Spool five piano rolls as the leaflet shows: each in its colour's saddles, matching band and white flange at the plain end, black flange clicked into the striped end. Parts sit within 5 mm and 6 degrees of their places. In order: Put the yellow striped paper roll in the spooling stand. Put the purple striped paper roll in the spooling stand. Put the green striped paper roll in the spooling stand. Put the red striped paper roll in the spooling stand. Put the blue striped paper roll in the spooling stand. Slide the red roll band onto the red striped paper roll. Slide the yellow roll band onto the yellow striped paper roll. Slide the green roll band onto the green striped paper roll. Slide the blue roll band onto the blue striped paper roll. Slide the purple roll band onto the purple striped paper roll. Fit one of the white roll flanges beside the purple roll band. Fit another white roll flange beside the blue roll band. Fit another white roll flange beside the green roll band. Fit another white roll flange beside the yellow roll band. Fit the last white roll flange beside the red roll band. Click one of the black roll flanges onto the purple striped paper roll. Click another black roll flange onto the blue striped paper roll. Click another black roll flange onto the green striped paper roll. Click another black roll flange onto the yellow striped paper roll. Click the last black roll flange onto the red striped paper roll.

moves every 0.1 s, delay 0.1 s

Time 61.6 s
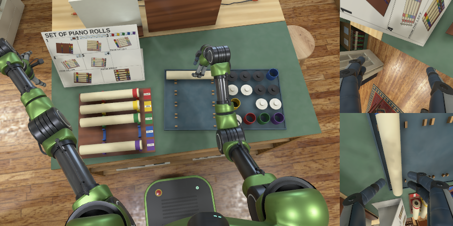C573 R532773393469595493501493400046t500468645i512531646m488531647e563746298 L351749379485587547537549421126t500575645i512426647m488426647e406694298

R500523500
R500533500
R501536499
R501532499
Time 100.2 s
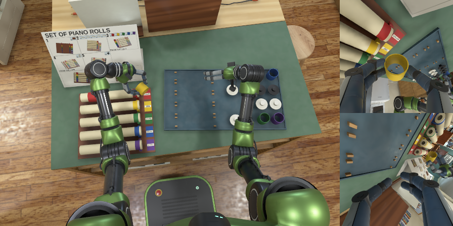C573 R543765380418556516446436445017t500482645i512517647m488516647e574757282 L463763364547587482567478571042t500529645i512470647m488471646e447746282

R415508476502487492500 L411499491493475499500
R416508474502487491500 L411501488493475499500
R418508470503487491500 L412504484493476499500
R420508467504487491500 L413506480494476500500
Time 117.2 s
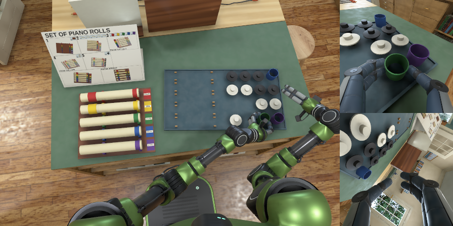C573 R631754357437527572443421480017t500482645i512517647m488516647e597761261 L614789333550556567580500440044t500531646i512469647m488471647e502753255

Lt500493497i500505498m500503498
L499501499t500489495i500508497m500506497
Lt500489497m500507498
L499498499t500489497i500510498m500508498
L499489499
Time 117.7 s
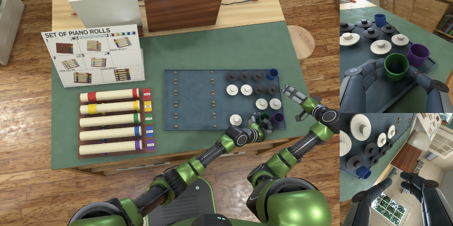C573 R631754357437527572443421480017t500482645i512517647m488516647e597761261 L614789333549556567580500440043t500530645i512469646m488471646e502753255

L498475499t500490498
L495454501499500500500
L487441504496499500500
L467444513488496501500
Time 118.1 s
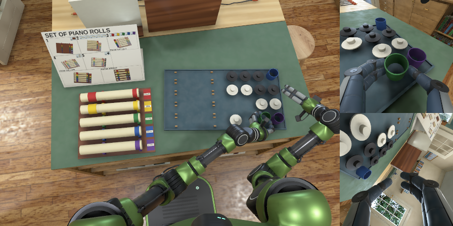C573 R631754357436527572443421480017t500482645i512517647m488516647e597761261 L613783333549556566580500440042t500530645i512469646m488471646e502753254

L445458521479493502500
L427473525474490503500
L417484524471487503500
L412491521471486503500
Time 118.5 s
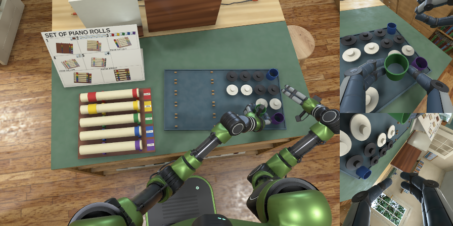C573 R631754357436527572443421480017t500482645i512517647m488516647e597761261 L597768339544570556585489448042t500530645i512469646m488471646e496754259

L411495518471484503500
L410498515472483504500
R498499499 L410500513472482504500
R488501501500498500500 L409500512473481503500
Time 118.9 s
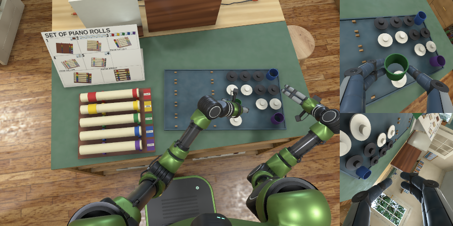C573 R631754357436527572443421480017t500482645i512517647m488516647e597761261 L572767344535585540591479465042t500530645i512469646m488471646e489755262

R475504504499495499500 L409500511473479502500
R455508508499490497500 L409499510474477502500
R437511511498487496500 L409498509475476501500
R424514511497484495500 L409497509476475500500
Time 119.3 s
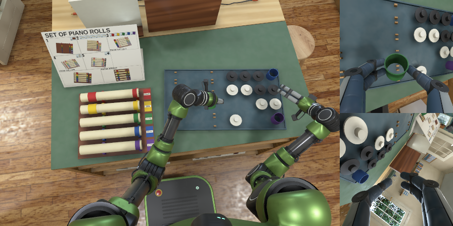C573 R625756359434528569443421478017t500482645i512517647m488516647e595761261 L544767348526594520597475493042t500530645i512469646m488471646e480756266

R417516510496483495500 L408496509477474500500
R413516508496483496500 L408494509478474499500
R412516506496483496500 L409493509480473498500
R411515502497482495500 L409492508482473497500
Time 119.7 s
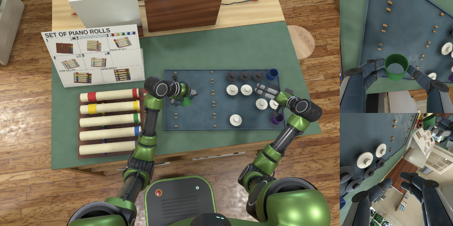C573 R599761362424534555443423470017t500482645i512517647m488516647e587763261 L515766350523597502594477526042t500530645i512469646m488471646e471756269

R411514499497482494500 L408492507483473497500
R411513496497482494500 L408492506485473497500
R411511493498482493500 L408492504486474496500
R411510490499482493500 L408493501488474496500
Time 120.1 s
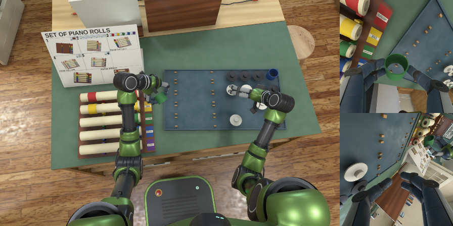C573 R571766363417541538445425463017t500482645i512517647m488516647e580764260 L486764353528596491581481556042t500530645i512469646m488471646e460754272

R411508487500482492500 L409494499489474496500
R411506484501482491500 L409496495490475496500
R412504481502482490500 L409498492491475496500
R412503478503482490500 L409500488492476496500
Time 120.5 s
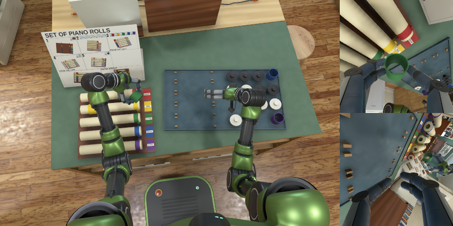C573 R542769359415549521447429453017t500482645i512517647m488516647e574765260 L457762353536593488560487579042t500530645i512469646m488471646e448753273

R413502475504482490500 L410502485493476496500
R413501472505482489500 L411504480493477496500
R414500470506483489500 L413506475494477495500
R415500468506483488500 L415508470495477495500
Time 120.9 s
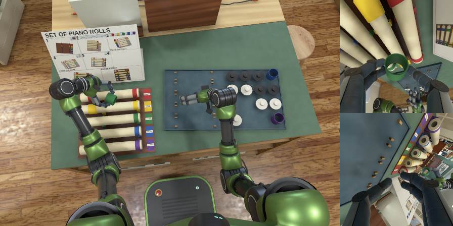C573 R514771352419558507450437440017t500482645i512517647m488516647e568764261 L428763350544589491537492593042t500530645i512469646m488471646e436751271

R417502467507483488500 L417511466495477495500
R424510468506485487500 L419513462495478495500
R434520472505487488500 L423516458495479495500
R454532480503491491500 L433522458496481495500
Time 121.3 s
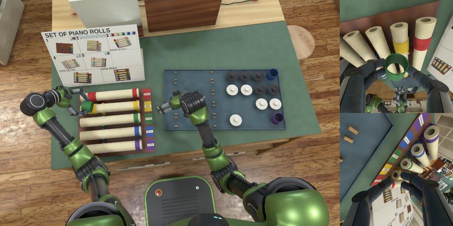C573 R485773341429570496455450426017t500482645i512517647m488516647e557762263 L398767339552585498509496600042t500530645i512469646m488471646e423749263

R472539488 L447528462497483496500
R485534494 L468536473498488498500
R490525497 L487542483
R490513498 L499539492499497500500
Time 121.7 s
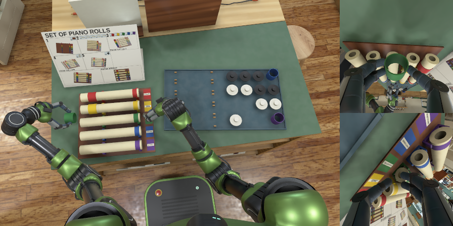C573 R475783337434575493456454423017t500482645i512517647m488516647e555762262 L382774329556583505493499600042t500530645i512469646m488471646e420750258

R490506498 L504532496
R492502498 L503520499
hold
hold
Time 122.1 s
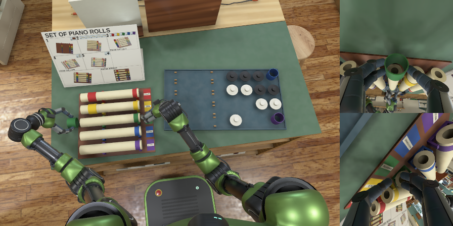C573 R472787337434574493456454423017t500482645i512517647m488516646e554762262 L382786327556583505490500600042t500530645i512469646m488471646e422752255

R501499499
hold
hold
hold
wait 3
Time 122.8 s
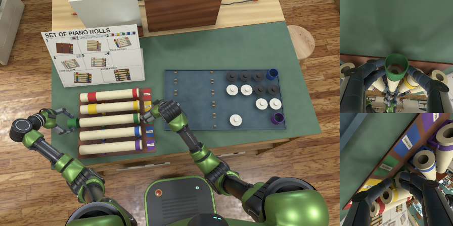C573 R472787336433574493456454423017t500482645i512517647m488516647e554762262 L382787327556583505490500600042t500530645i512469646m488471646e422752255

hold
R503499500 L503498499
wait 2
R502500499 L502499499
hold
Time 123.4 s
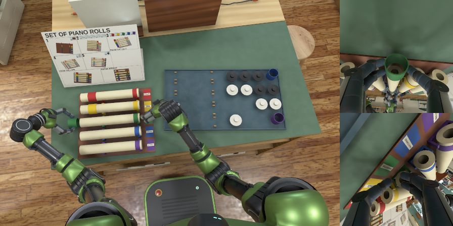C573 R472787337434574493456454423017t500482645i512517647m488516647e554762262 L383786327556583505490500600042t500530645i512469646m488471646e422752255

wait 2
L502498499500500501500
L503498499500500503500
L505497499500500504500
L505497499500500506500
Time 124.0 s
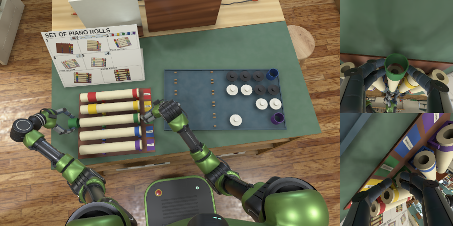C573 R472787337434574493456454423017t500482645i512517647m488516647e554762262 L383786327555583505490500600042t500530645i512469646m488471646e423753255

L506496499500500506500t500490499i500511498
L506497499500500507500
L506497499499500507500
L506497499499500506500
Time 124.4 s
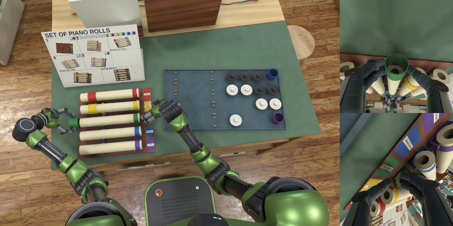C573 R472787337434574493456454423017t500482645i512517647m488516647e554762262 L384786327549587505490500599042t500530645i512470646m488471646e426754254

L507497499499500505500
L507498500
L507498500
L507499500
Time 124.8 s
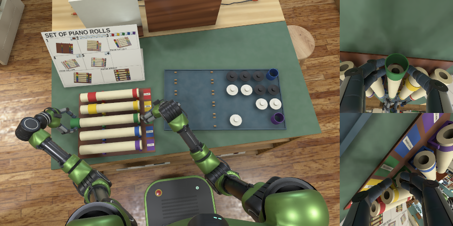C573 R472787337434574493456454423017t500482645i512517647m488516647e554762262 L386785327544590504490500599042t500530646i512470646m488471646e428756253

L506499500501500499500
L505500500501500498500
L503500499501500497500
L502500499500500496500
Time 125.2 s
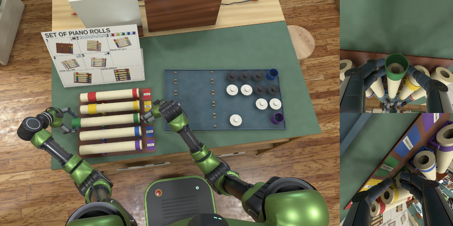C573 R472787337434574493456454423017t500482645i512517647m488516647e554762262 L388785327544589505490500600042t500530646i512470646m488471646e429756253

L502500499500500496500
L502500499500500496500
L503500499501500497500
L503500499501500497500
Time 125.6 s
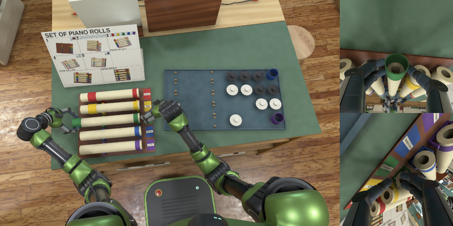C573 R472787337434574493456454423017t500482645i512517647m488516647e554762262 L388786327548587505490500600042t500530646i512470646m488471646e428756253

L503500500501500496500
L503500500500500496500
L502500500500500495500
L502500499500500496500
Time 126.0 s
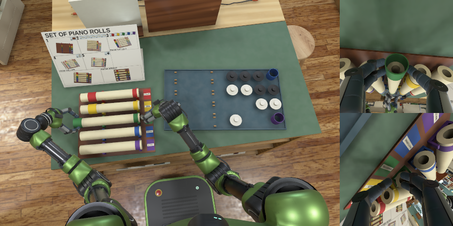C573 R472787337433574493456454423017t500482645i512517647m488516647e554762262 L389786327552585506490500600042t500530646i512470646m488471646e428756253

L502500499501500496500
hold
Li500510497m500506499
hold
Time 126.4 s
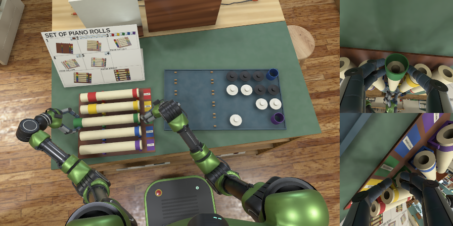C573 R472787337434574493456454423017t500482645i512517647m488516647e554762262 L389786327556583506490500600042t500530646i512470646m488471646e427755253

hold
L506499500
L510499500
L512499500t500491498i500509498
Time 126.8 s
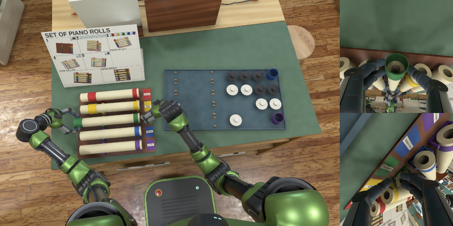C573 R472787337434574493456454423017t500482645i512517647m488516647e554762262 L389786327556583506490500599042t500530646i512470646m488471646e427755253

L511499500t500493499i500507499m500504500
L508499500t500498500i500502500m500501500
Lt500501500i500499500m500499500
L503499499t500502500i500498500m500498500
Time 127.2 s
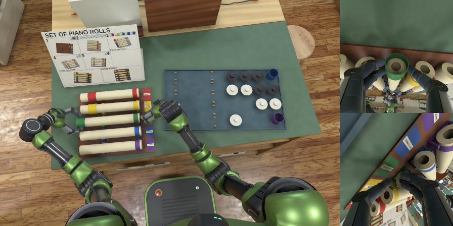C573 R472787337433574493456454423017t500482645i512517647m488516647e554762262 L393786327556583506490500599043t500531646i512470646m488471646e429756253

hold
hold
L502498499500500501500m500499500
L503497500499500505500
L504496500499500511500
